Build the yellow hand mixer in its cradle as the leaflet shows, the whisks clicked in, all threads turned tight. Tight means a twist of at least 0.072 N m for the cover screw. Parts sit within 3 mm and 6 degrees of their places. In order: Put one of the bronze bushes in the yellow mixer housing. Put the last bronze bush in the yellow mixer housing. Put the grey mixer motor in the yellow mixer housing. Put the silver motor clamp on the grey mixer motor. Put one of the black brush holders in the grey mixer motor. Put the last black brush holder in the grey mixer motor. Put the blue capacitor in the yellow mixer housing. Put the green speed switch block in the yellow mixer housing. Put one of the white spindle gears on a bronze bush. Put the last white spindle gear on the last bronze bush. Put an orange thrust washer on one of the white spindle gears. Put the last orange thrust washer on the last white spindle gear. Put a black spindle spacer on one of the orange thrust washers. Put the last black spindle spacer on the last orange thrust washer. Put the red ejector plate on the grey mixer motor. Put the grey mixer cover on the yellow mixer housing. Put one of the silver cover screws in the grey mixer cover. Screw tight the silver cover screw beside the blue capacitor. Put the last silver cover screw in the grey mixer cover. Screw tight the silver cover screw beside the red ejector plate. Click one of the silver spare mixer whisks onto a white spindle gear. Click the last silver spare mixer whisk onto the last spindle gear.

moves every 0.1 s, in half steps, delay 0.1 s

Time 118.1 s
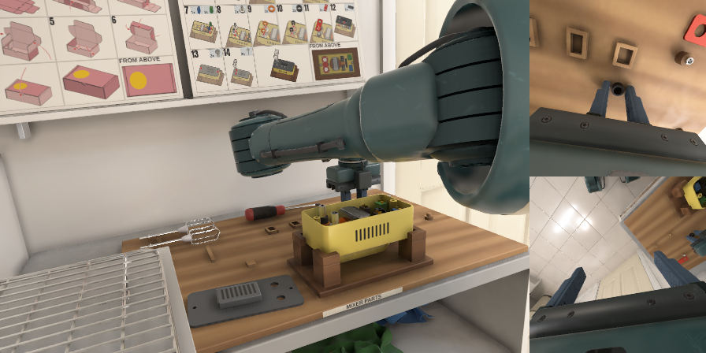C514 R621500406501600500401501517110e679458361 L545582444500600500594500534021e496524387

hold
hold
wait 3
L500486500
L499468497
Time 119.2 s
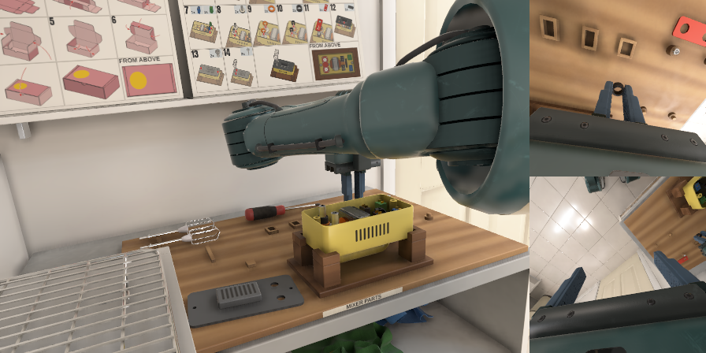C514 R621500406501600500401501517110e679458361 L544569442500600501594500534017e494521386

L471422419
L463436405
L460452397
L458466390
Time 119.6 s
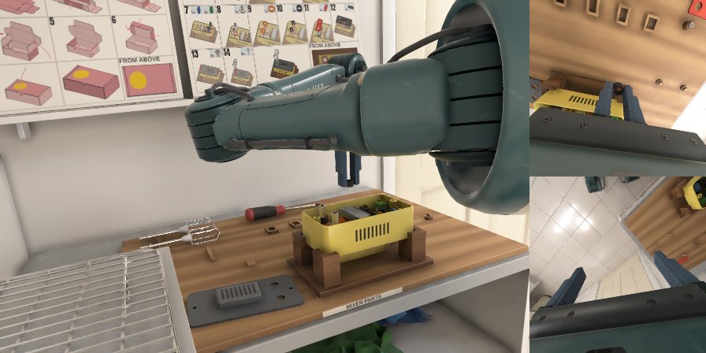C514 R621500406501600500401501517110e679458361 L537553424499600501594500534017e483515376

L458478386
L457488388498502499500
L461500395
L468508409
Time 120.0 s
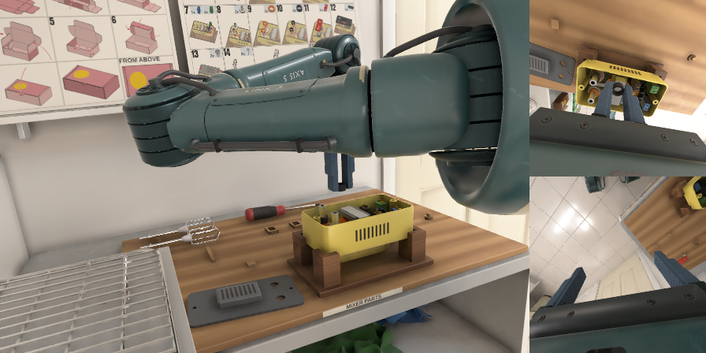C514 R621500406501600500401501517110e679458361 L528549400500600501594500533017e471511357

L477514434
L486518460
L494512483
hold
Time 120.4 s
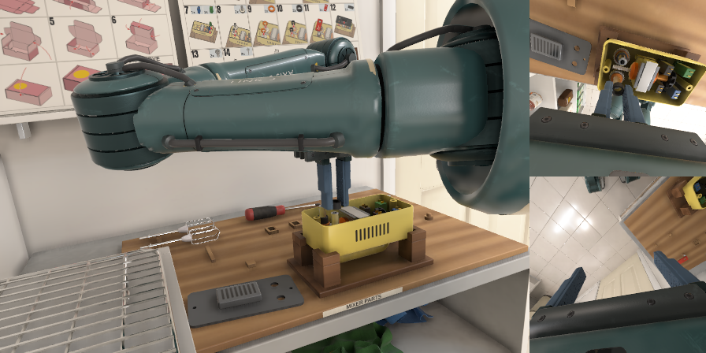C514 R621500406501600500401501517110e679458361 L524552387500600501594500533017e466507340

hold
L500510500
L498518499
hold
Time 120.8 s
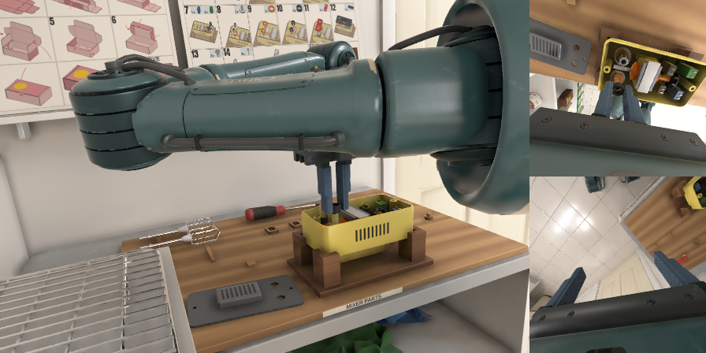C514 R621500406501600500401501517110e679458361 L524554387500600500594500533017e466507339

hold
L500500500
hold
L500504500
L500516500
L500530500
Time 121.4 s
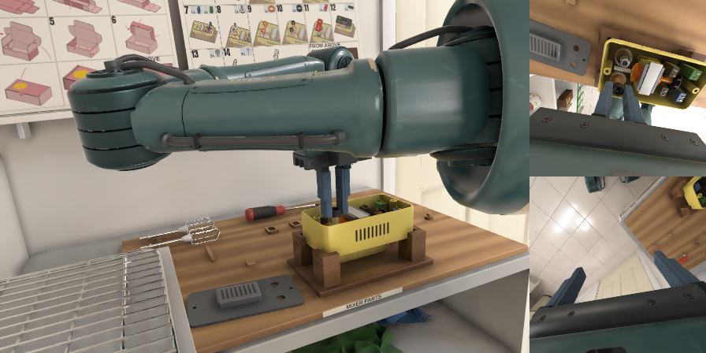C514 R621500406501600500401501517110e679458361 L524555387500600500594500533017e466507339

L500534500
L500528500
L500514500
L500504500
